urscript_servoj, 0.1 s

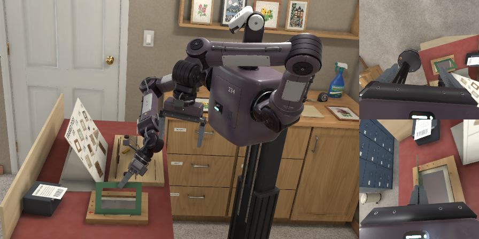R joints 47 51 -82 117 -25 -60 141, 490 -119 126, 65 7 -75, -38 -83 -41, 1. L joints 160 30 -136 111 -70 52 -160, 424 181 469, 0 0 -100, 70 -71 0, 110. Torso joints 873. Base. Camera 985 1108 1020, -47 -78 -41, -88 47 9
servoj([0.8159, 0.8961, -1.4245, 2.0411, -0.4410, -1.0423, 2.4686]) # right
rq_move(252) # right
servoj([2.7976, 0.5291, -2.3724, 1.9399, -1.2186, 0.9104, -2.7865]) # left
rq_move(0) # left
set_torso([0.873])
set_base([0.000, 0.000, 0.0000])

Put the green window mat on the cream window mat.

servoj([0.8074, 0.8936, -1.3924, 2.0585, -0.4895, -1.0637, 2.4905]) # right
rq_move(255) # right
servoj([2.8003, 0.5299, -2.3714, 1.9415, -1.2199, 0.9116, -2.7862]) # left
set_base([0.000, 0.000, 0.0002])
